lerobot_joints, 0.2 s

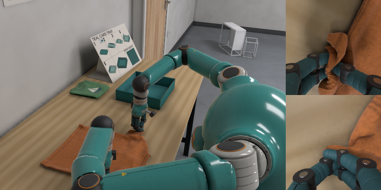R joints 91 73 -74 119 85 -80 -3, 438 -216 813, 0 -1 -100, 34 94 -1, 0, tips 0 10 139, 12 -6 142, -12 -6 142. L joints 97 57 -74 110 -96 84 7, 463 122 818, 1 0 -100, 37 -93 0, 0, tips 0 4 141, 12 -8 145, -12 -8 145. Torso joints 407. Base. Camera 157 741 1548, 24 -84 -48, -96 -29 3
{"right_j1.pos": 91.5, "right_j2.pos": 73.1, "right_j3.pos": -74.1, "right_j4.pos": 118.7, "right_j5.pos": 85.2, "right_j6.pos": -79.8, "right_j7.pos": -2.8, "right_grip.pos": 0, "right_thumb_x.pos": 0.0, "right_thumb_y.pos": 10.0, "right_thumb_z.pos": 139.4, "right_index_x.pos": 11.5, "right_index_y.pos": -6.5, "right_index_z.pos": 141.6, "right_middle_x.pos": -11.5, "right_middle_y.pos": -5.5, "right_middle_z.pos": 142.4, "left_j1.pos": 96.8, "left_j2.pos": 56.6, "left_j3.pos": -74.3, "left_j4.pos": 110.4, "left_j5.pos": -96.4, "left_j6.pos": 84.0, "left_j7.pos": 7.4, "left_grip.pos": 0, "left_thumb_x.pos": 0.0, "left_thumb_y.pos": 4.3, "left_thumb_z.pos": 140.9, "left_index_x.pos": 11.5, "left_index_y.pos": -8.3, "left_index_z.pos": 144.7, "left_middle_x.pos": -11.5, "left_middle_y.pos": -8.4, "left_middle_z.pos": 144.7, "t1.pos": 407.4, "forward.pos": 0.0, "left.pos": 0.0, "turn_left.pos": 0.0}

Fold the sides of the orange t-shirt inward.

{"right_j1.pos": 90.8, "right_j2.pos": 74.2, "right_j3.pos": -74.1, "right_j4.pos": 117.8, "right_j5.pos": 85.1, "right_j6.pos": -79.3, "right_j7.pos": -4.6, "right_grip.pos": 0, "right_thumb_x.pos": 0.0, "right_thumb_y.pos": 25.4, "right_thumb_z.pos": 126.4, "right_index_x.pos": 11.5, "right_index_y.pos": -19.6, "right_index_z.pos": 133.4, "right_middle_x.pos": -11.5, "right_middle_y.pos": -21.2, "right_middle_z.pos": 132.5, "left_j1.pos": 96.8, "left_j2.pos": 56.6, "left_j3.pos": -74.3, "left_j4.pos": 110.3, "left_j5.pos": -96.4, "left_j6.pos": 84.0, "left_j7.pos": 7.4, "left_grip.pos": 0, "left_thumb_x.pos": 0.0, "left_thumb_y.pos": -15.2, "left_thumb_z.pos": 128.9, "left_index_x.pos": 11.5, "left_index_y.pos": 11.0, "left_index_z.pos": 134.8, "left_middle_x.pos": -11.5, "left_middle_y.pos": 11.0, "left_middle_z.pos": 134.8, "t1.pos": 407.2, "forward.pos": -0.1, "left.pos": -0.2, "turn_left.pos": 0.0}
